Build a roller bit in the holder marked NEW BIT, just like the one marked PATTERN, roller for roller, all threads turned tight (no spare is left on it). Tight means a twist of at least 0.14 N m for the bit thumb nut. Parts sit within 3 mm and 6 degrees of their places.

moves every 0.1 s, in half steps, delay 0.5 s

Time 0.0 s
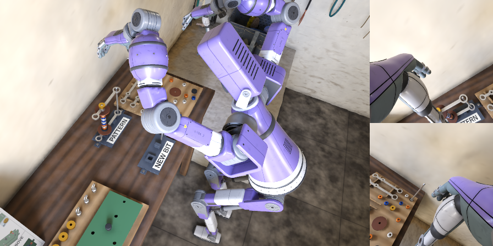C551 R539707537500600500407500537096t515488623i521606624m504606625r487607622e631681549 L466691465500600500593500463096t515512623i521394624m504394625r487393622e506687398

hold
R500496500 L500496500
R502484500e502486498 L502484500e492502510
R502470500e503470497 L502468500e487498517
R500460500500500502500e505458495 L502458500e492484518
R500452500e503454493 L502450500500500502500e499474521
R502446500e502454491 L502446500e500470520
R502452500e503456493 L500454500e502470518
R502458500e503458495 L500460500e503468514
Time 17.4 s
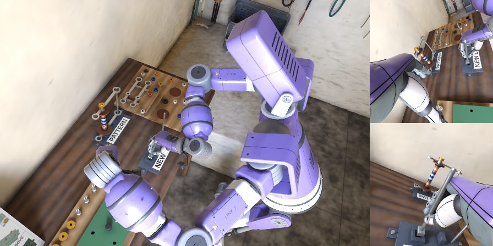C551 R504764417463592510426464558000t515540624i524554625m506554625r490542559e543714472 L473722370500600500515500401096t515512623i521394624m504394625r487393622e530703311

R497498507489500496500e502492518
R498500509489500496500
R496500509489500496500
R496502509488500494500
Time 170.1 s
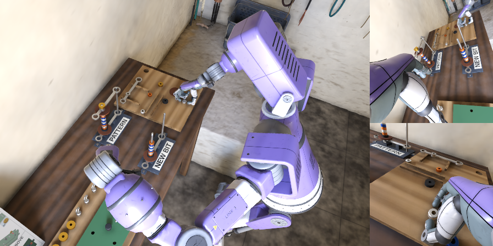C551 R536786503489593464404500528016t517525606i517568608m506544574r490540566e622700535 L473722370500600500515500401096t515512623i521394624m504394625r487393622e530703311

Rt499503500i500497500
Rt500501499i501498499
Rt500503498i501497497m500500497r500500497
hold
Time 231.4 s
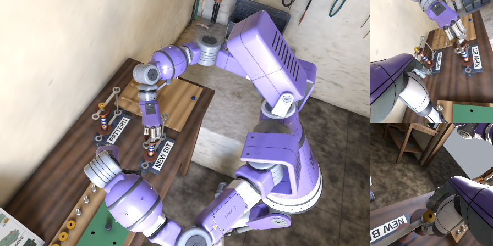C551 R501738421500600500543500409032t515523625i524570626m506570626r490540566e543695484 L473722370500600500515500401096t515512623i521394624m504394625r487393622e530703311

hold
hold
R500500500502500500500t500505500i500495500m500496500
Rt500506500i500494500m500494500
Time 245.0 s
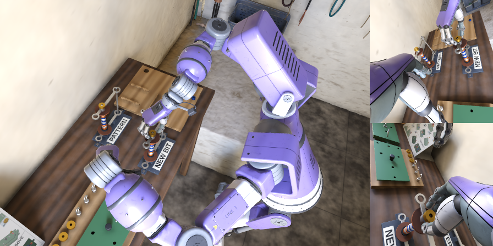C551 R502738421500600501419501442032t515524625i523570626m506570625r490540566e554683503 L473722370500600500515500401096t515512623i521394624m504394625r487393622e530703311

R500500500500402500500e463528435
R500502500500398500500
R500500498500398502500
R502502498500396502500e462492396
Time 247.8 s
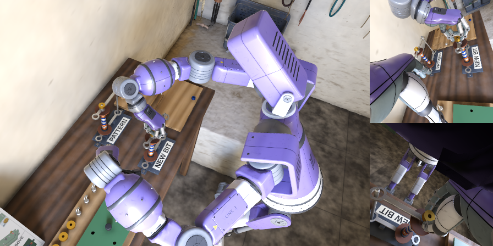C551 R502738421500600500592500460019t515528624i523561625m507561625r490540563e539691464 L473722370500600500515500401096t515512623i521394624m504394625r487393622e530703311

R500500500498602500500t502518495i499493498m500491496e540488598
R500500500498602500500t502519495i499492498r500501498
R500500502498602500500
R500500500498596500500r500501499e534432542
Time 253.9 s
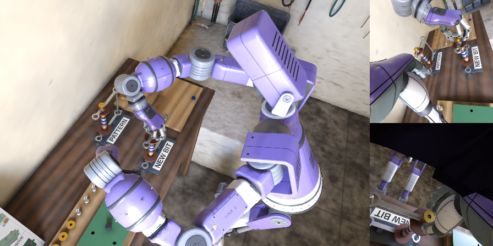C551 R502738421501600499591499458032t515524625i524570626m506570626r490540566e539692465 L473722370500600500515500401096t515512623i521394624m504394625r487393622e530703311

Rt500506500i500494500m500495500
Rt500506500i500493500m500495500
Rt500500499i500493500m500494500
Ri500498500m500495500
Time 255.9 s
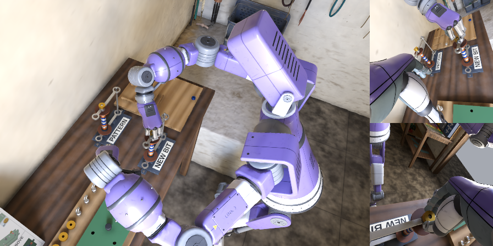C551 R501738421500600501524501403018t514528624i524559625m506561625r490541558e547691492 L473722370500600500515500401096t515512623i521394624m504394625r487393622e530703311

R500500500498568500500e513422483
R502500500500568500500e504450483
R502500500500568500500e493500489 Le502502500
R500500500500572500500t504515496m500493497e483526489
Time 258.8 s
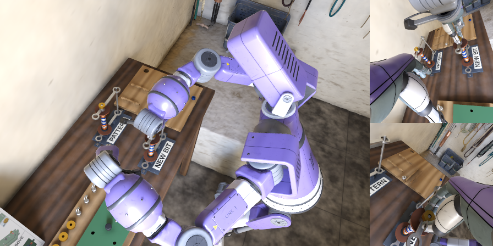C551 R501738421500600501522500597021t516526624i523562626m506562626r490543555e540679455 L473722370500600500515500401096t515512623i521394624m504394625r487393622e530703310

R502500500500392498500t499502500i500501500r500499505
R502500500500390500500t500502500r500499505
R500500500500392500500r500499505
R500500500500392498500
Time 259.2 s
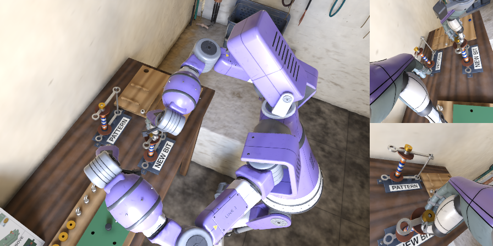C551 R501738421500600500445500584029t516523624i524567625m506567625r490542557e541678472 L473722370500600500515500401096t515512623i521394624m504394625r487393622e530703310

R500502502498396498500
R500502502498400498500e533514554
R498500500498408498500
R496498501498416500500
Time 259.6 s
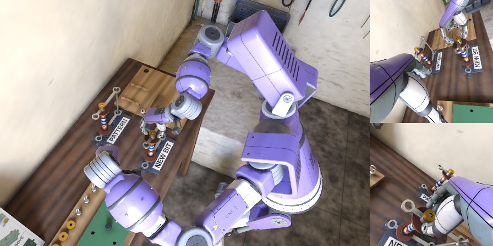C551 R501738421500600501401500517031t515524624i524570625m506570626r490541564e547679491 L473722370500600500515500401096t515512623i521394624m504394625r487393622e530703310

R498502500500420498500
R498502500500418498500e490534490
R500500500500416500500
R500500500500408500500
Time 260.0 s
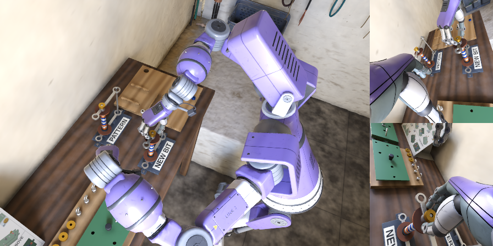C551 R502738421500600501418500442031t515524624i524570625m506570626r490540566e554683503 L473722370500600500515500401096t515512623i521394624m504394625r487393622e530703310

R500502498500400500500e461532437
R500502498500390500500
R500500500500390500500
R500500500500390500500e460488386
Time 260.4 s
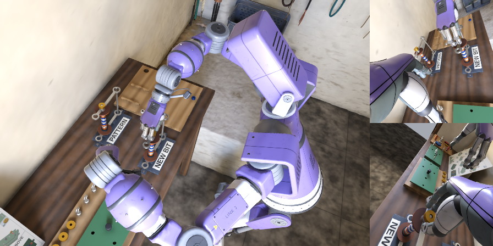C551 R501738421500600501467501406031t515524624i524570625m506570626r490540566e552690501 L473722370500600500515500401096t515512623i521394624m504394625r487393622e530703310

R500500500502390502500e469468378
R500498500502420502500
R500498498502462502500
hold
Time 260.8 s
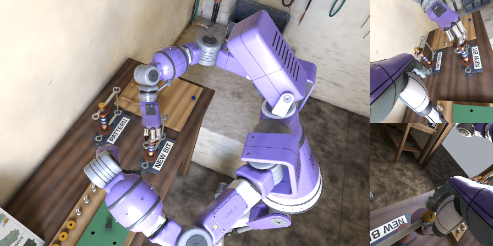C551 R501739421500600500542500409031t515524624i524570625m506570626r490540566e543696484 L473722370500600500515500401096t515512623i521394624m504394625r487393622e530703310

hold
R500502502
R500500500502500500500
R500500500t500503500i500497500m500496500
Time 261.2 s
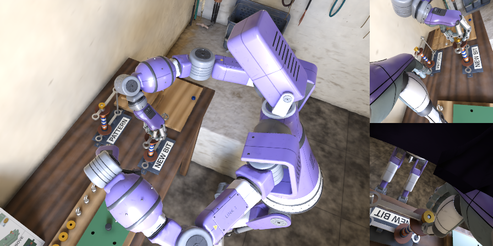C551 R502738421501600499589499454031t515524624i524570625m506570626r490540566e539692466 L473722370500600500515500401096t515512623i521394624m504394625r487393622e530703310

Rt500505500i500495500m500494500
Rt500505500
Rt500505500i500495500m500494500
Rt500505500i500495500m500494500
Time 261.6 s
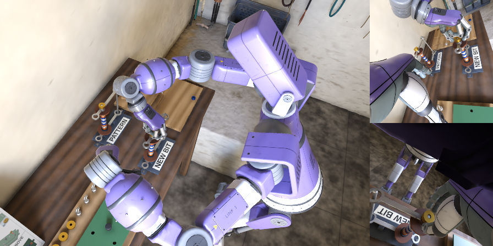C551 R502738421500600500590500455031t515524624i524570625m506570626r490540566e539692466 L473722370500600500515500401096t515512623i521394624m504394625r487393622e530703310

Rt500499500i500495500m500499500
Rt500505498i500499499m500498498
Rt501513496i499497498m500495497r500500498
Rt501518495i499495498m500493497r500500497
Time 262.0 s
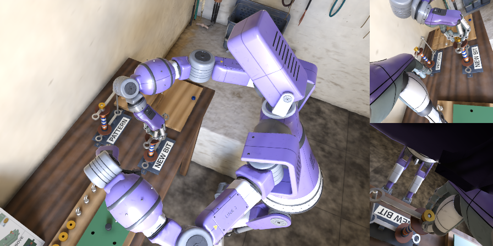C551 R502738421500600500590500456022t515528625i524565625m506564626r490540566e539692466 L473722370500600500515500401096t515512623i521394624m504394625r487393622e530703310

Rt501513497i499495499m500494498r500500497
R500500500500510500500r500500497
R500500500500548500500r500500497e508500556
R500500500500586502500i499494498m500493497r500500497
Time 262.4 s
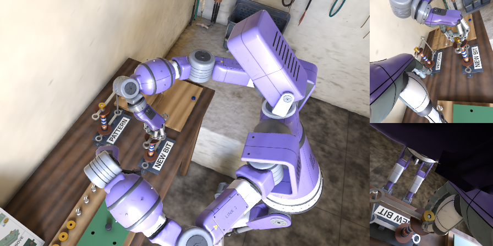C551 R502738421500600500590500455020t515528624i524563625m506562625r490540566e539692466 L473722370500600500515500401096t515512623i521394624m504394625r487393622e530703310

R500500502500600500500t502514496r500500497e531500612
R500500502498604500500t502516495i499493498m499492497r500501497
R500500500498606500500t502517495m499491497e545484601
R500500500498604500500t503517495r500501498
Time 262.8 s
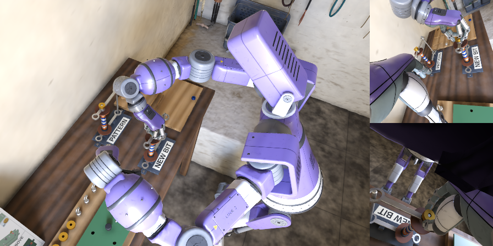C551 R501739421500600500586500449018t515530624i524563625m506562625r490540562e540692471 L473722370500600500515500401096t515512623i521394624m504394625r487393622e530703310

R500500500498598500500m500492497r500501499
R502500498498590500500i498493498r500501499e533428536
R502500498498582500500
R502500500498574500500e520416496
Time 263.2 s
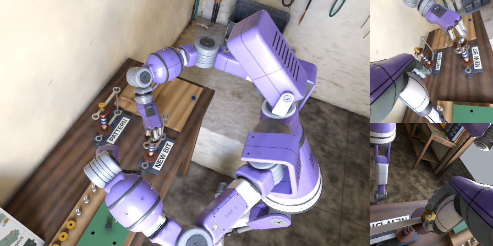C551 R501739421500600501528501404017t514530624i524562625m506562625r490541558e547690493 L473722370500600500515500401096t515512623i521394624m504394625r487393622e530703310

R500500500498568500500
R500500500500562500500e501454479
R500500498500552500500
R500500498500548500500
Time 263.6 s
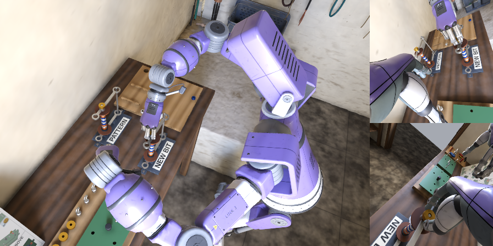C551 R501739421500600501458501409017t515530624i524562625m506562625r490542556e554676501 L473722370500600500515500401096t515512623i521394624m504394625r487393622e530703311

R500500500498546500500
R500500500498544500500
R500500500500544500500e489486470
R500500498500546500500
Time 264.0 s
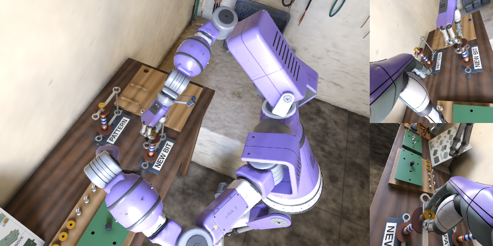C551 R501739421500600501421500439017t515530624i524562625m506562625r490542556e555666498 L473722370500600500515500401096t515512623i521394624m504394625r487393622e530703310

R500500498500546498500
R500500500500544498500
R500500500500544500500
R500500498500544500500
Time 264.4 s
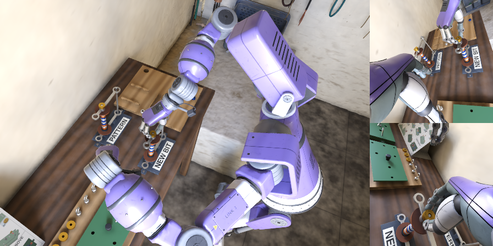C551 R501739421499600500405499469017t515530624i524562625m506562625r490542556e553664493 L473722370500600500515500401096t515512623i521394624m504394625r487393622e530703310

R500500498500544500500e486494454
R500500500502544500500t506517495r500501499
R502500500502546500500
R502500500500546500500
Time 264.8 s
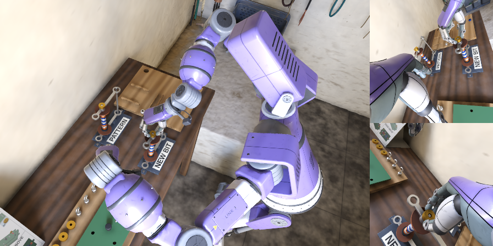C551 R501739421500600500400500503017t514530624i524562625m506562625r490542556e550663486 L473722370500600500515500401096t515512623i521394624m504394625r487393622e530703311

R500500500500544500500t509516495
R500500500500536500500e486518474
R500500498500524500500t510516495i498492497
R500500500500518500500e490516492
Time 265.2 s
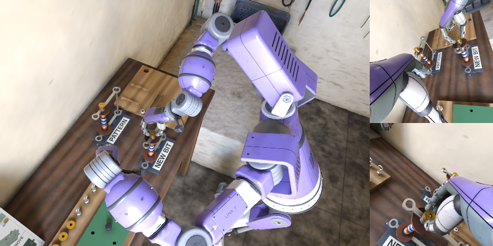C551 R501739421500600500407500535017t512530624i524562625m506562625r490543556e547662478 L473722370500600500515500401096t515512623i521394624m504394625r487393622e530703311

R500500500500516500500e491524498
R500500498500514500500
R500500498500514500500t511516495i498491497e494514491
R500500500500516500500e492520494
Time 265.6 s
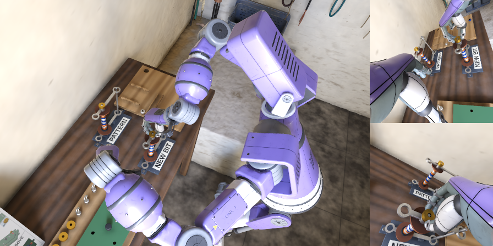C551 R501739421500600500421500561016t512531624i524563625m506561625r490543555e545665472 L473722370500600500515500401096t515512623i521394624m504394625r487393622e530702310

R500500500500516500500
R500500500500516500500t512516495i498490497e492522494
R500498498500516500500
R500500498500516500500e494518493
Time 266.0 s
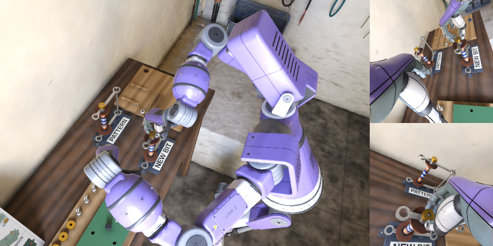C551 R501739421500600500428499569016t512531624i524563625m506561625r490543555e543669471 L473722370500600500515500401096t515512623i521394624m504394625r487393622e530702310

R500500500500516500500e494520493
R500500500500516500500e494520493
R500500500500498500500e500498500
Ri497488496m500496498
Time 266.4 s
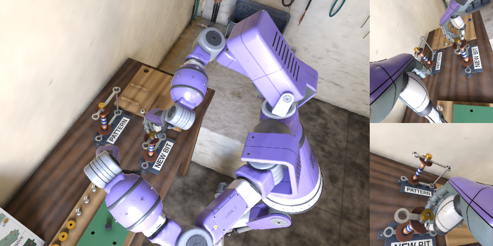C551 R501739421499600500436500577015t512532624i524563625m506559624r490543555e542673470 L473722370500600500515500401096t515512623i521394624m504394625r487393622e530703310

hold
hold
Ri498489497m499497499
R500500500500500500500t509512497i498492498m500498499
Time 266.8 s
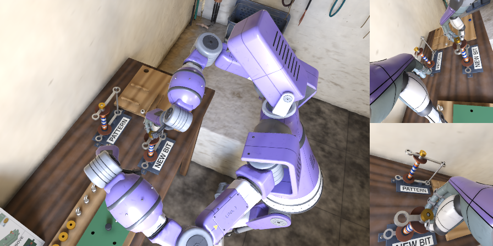C551 R501739421499600500444500583014t512532623i524564625m506559624r490543555e541676469 L473722370500600500515500401096t515512623i521394624m504394625r487393622e530703310

R500500500500496500500t503504499i499497499m500499500
R500500500500490500500t500499500i499500500m501500500e500508510
R500498500500486500500t500498500i500501500m500501500e499516515
R500496500500488500500t501498500i500502500m500502500
R500484502500492500500t501498500i500502500m500503500
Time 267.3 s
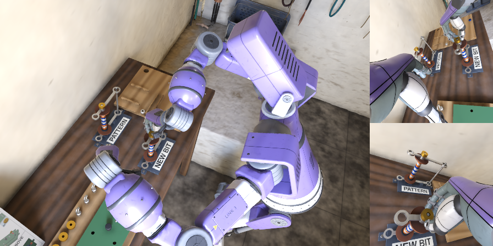C551 R501739421499600500440499580014t513532624i524564626m506559624r490543555e541675470 L473722370500600500515500401096t515512623i521394624m504394625r487393622e530703310

R502472508500494500500t501495500i500505500m500508500r500499502
R509478531500488500500t501495500i500503499m500509500r500499505e515478542
R515490556500478498500t502496501i500502500r500499505e526478572
R518502572500472498500m500503501r500499505
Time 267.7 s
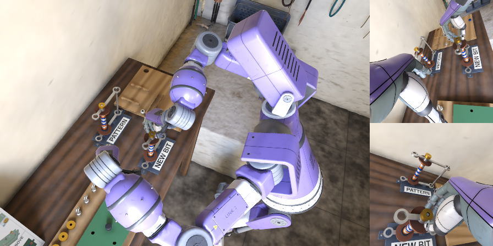C551 R501738421499600500434499575019t512529624i524566626m506560624r490543555e541677472 L473722370500600500515500401096t515512623i521394624m504394625r487393622e530703310

R519510567500472500500r500499505
R513526548500480500500r500499504
R505538523r500499503
R501540506500498498500
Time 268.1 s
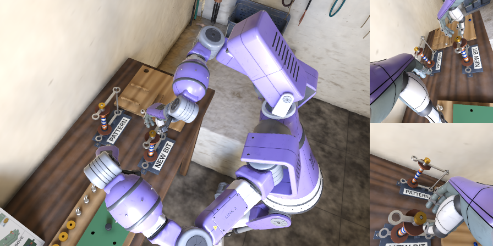C551 R503734428500600500426500567030t514524624i524570625m506569625r490542560e545673482 L473722370500600500515500401096t515512623i521394624m504394625r487393622e530703310

R500532500
R498518500r500500501
R497506503
R494500501
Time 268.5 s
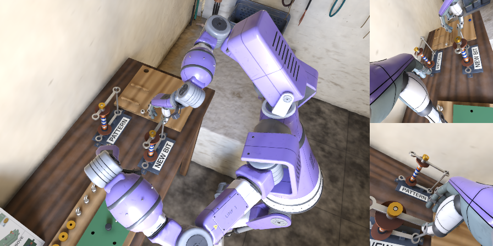C551 R506739438500600500417500556032t515524625i524570626m506570625r490541565e550675494 L473722370500600500515500401096t515512623i521394624m504394625r487393622e530703310

R494500501
hold
hold
hold
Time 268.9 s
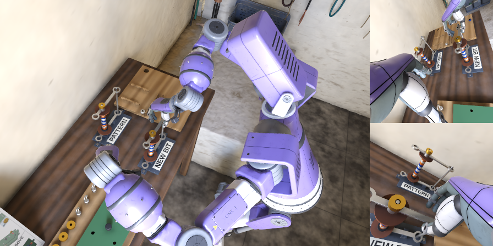C551 R506744439500600500417500556032t515524625i524570626m506570625r490540566e550678495 L473722370500600500515500401096t515512623i521394624m504394625r487393622e530703310

R502496500
R504490499502500502500e502486498
R504476499e503478497
R505462497500498500500e508472500
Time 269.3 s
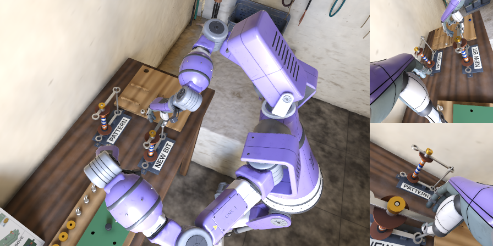C551 R505744439500600500417501556032t515523625i524570626m506570625r490540566e550678495 L473722370500600500515500401096t515512623i521394624m504394625r487393622e530703310

R514444491e510466500
R525432482
R539436473
R548444467
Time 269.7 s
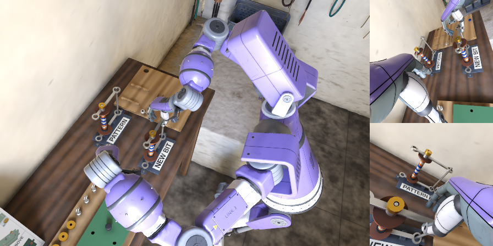C551 R506741439500600501417499556032t515523625i524570626m506570625r490540566e550676494 L473722370500600500515500401096t515512623i521394624m504394625r487393622e530703310

R541460472
R529472481
R515486493
hold
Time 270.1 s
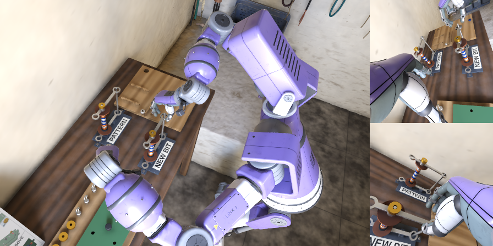C551 R511728435500600500416500555032t515524625i524570626m506570625r490540566e552668493 L473722370500600500515500401096t515512623i521394624m504394625r487393622e530702310

hold
hold
hold
hold
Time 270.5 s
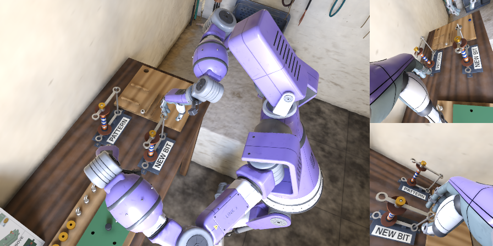C551 R518721430500600500416499555032t515524625i524570626m506570625r490540566e552664490 L473722370500600500515500401096t515512623i521394624m504394625r487393622e530702310

hold
hold
hold
hold
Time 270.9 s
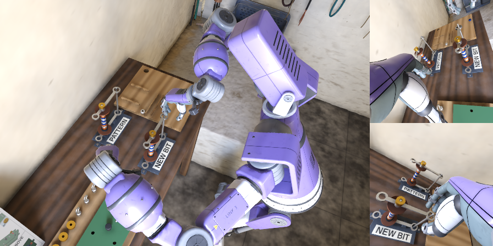C551 R518721431500600500416500555032t515524625i524570626m506570625r490540566e552664490 L473722370500600500515500401096t515512623i521394624m504394625r487393622e531702310

hold
hold
hold
hold
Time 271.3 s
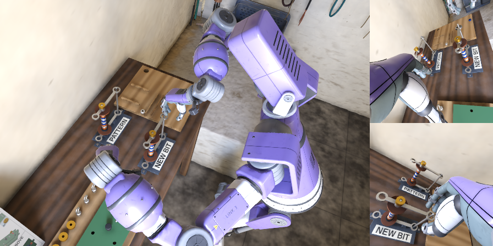C551 R518721431500600500416500555032t515524625i524570626m506570625r490540566e552664490 L473722370500600500515500401096t515512623i521394624m504394625r487393622e530702310

done
